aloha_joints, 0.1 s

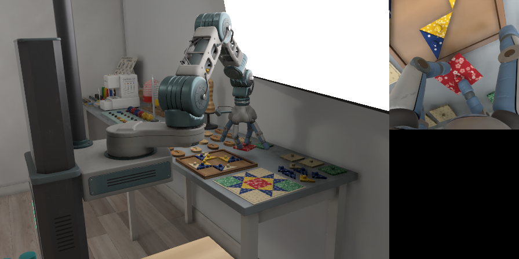R joints 34 -65 38 98 1 42 10, 565 124 66, 4 2 -100, 94 35 5, 27, tips 0 -22 157, 102 0 154, 0 24 157, -106 0 152. Torso joints 568. Base. Camera -245 -963 465, 46 85 -24, 87 -48 -3
[0.598, -1.138, 0.657, 1.707, 0.010, 0.732, 0.175, 0.17, 0.000, -0.022, 0.157, 0.102, 0.000, 0.154, 0.000, 0.024, 0.157, -0.106, 0.000, 0.152, 0.568, 0.000, 0.000, 0.000]

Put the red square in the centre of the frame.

[0.672, -1.276, 0.562, 1.878, -0.011, 0.661, -0.205, 0.08, 0.000, -0.001, 0.146, 0.099, 0.000, 0.155, 0.000, -0.005, 0.140, -0.108, 0.000, 0.150, 0.568, 0.000, 0.000, 0.000]
